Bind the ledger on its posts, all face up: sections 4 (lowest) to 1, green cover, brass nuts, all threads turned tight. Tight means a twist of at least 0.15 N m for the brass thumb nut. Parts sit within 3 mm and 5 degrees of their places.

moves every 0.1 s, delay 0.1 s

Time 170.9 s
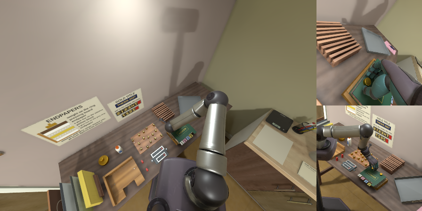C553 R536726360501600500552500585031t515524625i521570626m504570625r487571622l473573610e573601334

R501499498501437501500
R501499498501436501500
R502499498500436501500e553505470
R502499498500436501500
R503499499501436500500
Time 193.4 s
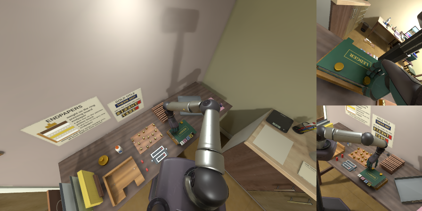C553 R536726360500600500551500414037t515521624i521573626m504573626r488573622l473575609e571620337

R501471492509485499500
R501471488514478498500e508461493
R501474486518472497500
R501477485521469495500
R501479484522467492500
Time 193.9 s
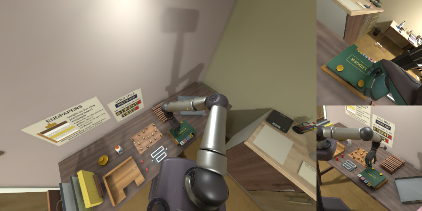C553 R537714357500599516571511431037t515521624i521573626m504573626r488573622l473575609e574605334

R500480484522468490500
R501481484522469488500
R501482484522470486500e468484503
R501482484522470484500e462495506
R501482485521473483500e460503509
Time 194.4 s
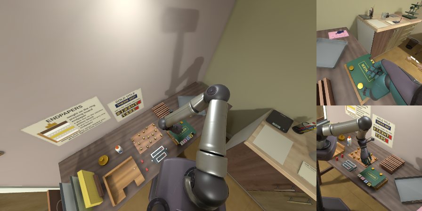C553 R537705352499587549597513479037t515521624i521573626m504573626r488573622l473575609e565590333

R501482486519477483500
R500484488515483486500
R500489491510489491500
R500493495506495496500
R501497497
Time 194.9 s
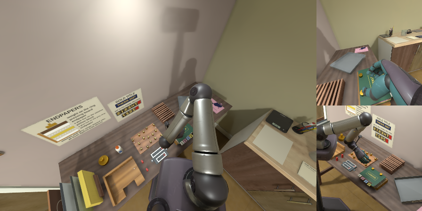C553 R537698347497572569599491514037t515521624i521573626m504573626r488573622l473575609e549592336

hold
R501500499500500500500
hold
R501499499
hold
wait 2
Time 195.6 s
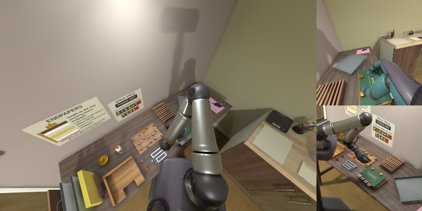C553 R537697347496571571598490515037t515521624i521573626m504573626r488573622l473575609e548593336

hold
hold
hold
hold
hold
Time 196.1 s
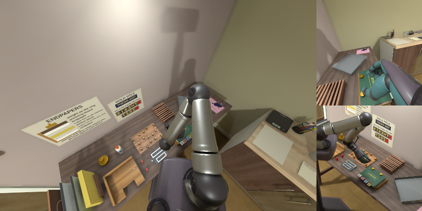C553 R537697347496571571598490515037t515521624i521573626m504573626r488573622l473575609e548593336

hold
hold
hold
hold
hold
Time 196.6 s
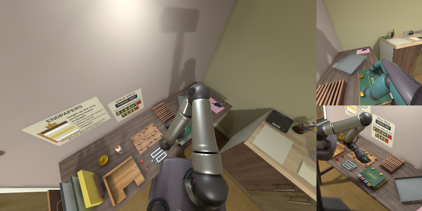C553 R537697347496571571598490515037t515521624i521573626m504573626r488573622l473575609e548593336

done
